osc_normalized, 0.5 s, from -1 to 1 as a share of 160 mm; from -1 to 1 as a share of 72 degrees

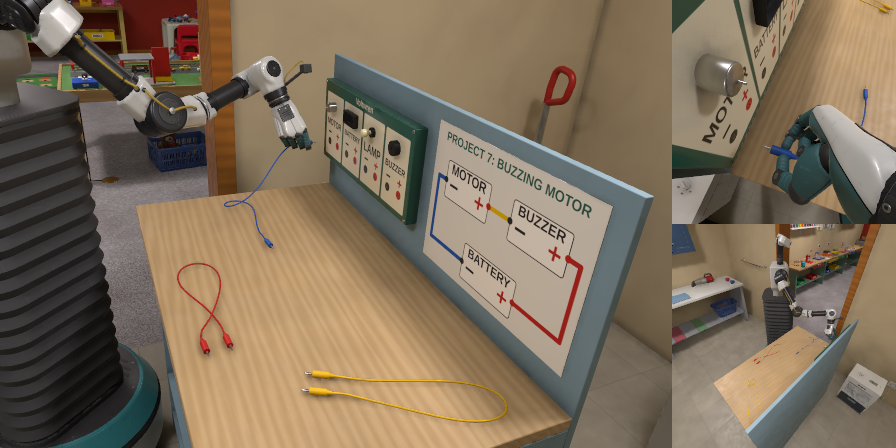R 508 -542 965, 52 -9 -85, -63 -71 -31, 1, tips 17 35 106, 19 56 108, 6 45 64, -10 43 56, -22 41 51. Base. Camera -766 -1244 1464, 81 38 -45, 45 -89 5

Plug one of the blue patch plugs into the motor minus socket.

[0.006, -0.007, -0.001, 0.000, 0.000, 0.000, 1.00, 0.000, 0.000, 0.000, 0.000, 0.000, 0.000, 0.000, 0.000, 0.000, 0.000, 0.000, 0.000, 0.000, 0.000, 0.000, 0.000, 0.000, 0.000]
